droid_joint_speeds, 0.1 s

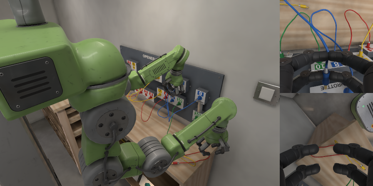R joints 15 -14 70 57 129 142 -33, 496 -289 179, 5 7 -100, -81 59 0, 21, tips 18 -19 131, 18 18 131, -18 18 130, -18 -19 130. L joints -24 27 60 27 106 146 49, 604 27 300, 12 22 -97, 0 98 22, 0, tips 19 7 130, 18 -4 130, -18 -11 130, -18 11 130. Torso joints 773. Base. Camera -51 -495 805, 54 67 -51, 76 -65 -6

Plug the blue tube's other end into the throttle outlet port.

[-0.01, -0.24, 0.02, -0.06, 0.06, -0.35, -1.05, 0.83, 0.000, 0.000, 0.000, 0.000, 0.000, 0.000, 0.000, 0.000, 0.000, 0.000, 0.000, 0.000, -0.01, 0.07, -0.11, 0.01, 0.03, -0.04, 0.05, 1.00, 0.000, 0.000, 0.000, 0.000, 0.000, 0.000, 0.000, 0.000, 0.000, 0.000, 0.000, 0.000, 0.000, 0.000, 0.000, 0.00]
